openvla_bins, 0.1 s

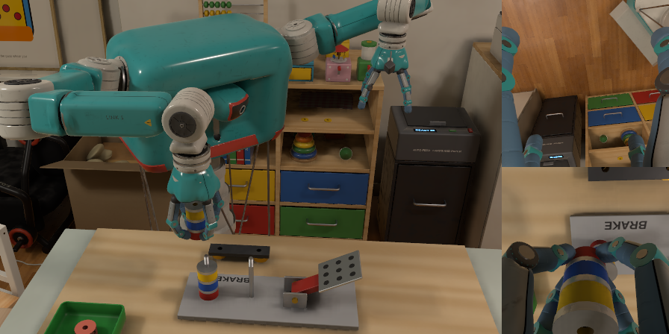R -92 106 931, 1 87 50, 62 39 -68, 28, tips 0 -21 122, 21 0 122, 0 21 122, -20 0 122. L 319 -164 1284, 1 87 50, -86 27 -44, 126, tips 0 73 123, 73 0 123, 0 -73 123, -73 0 123. Camera 684, -2 -87 -50

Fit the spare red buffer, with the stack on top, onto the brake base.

142 129 119 128 128 128 26 128 128 128 128 128 128 128 128 128 128 128 128 128 128 128 128 128 128 255 128 128 128 128 128 128 128 128 128 128 128 128
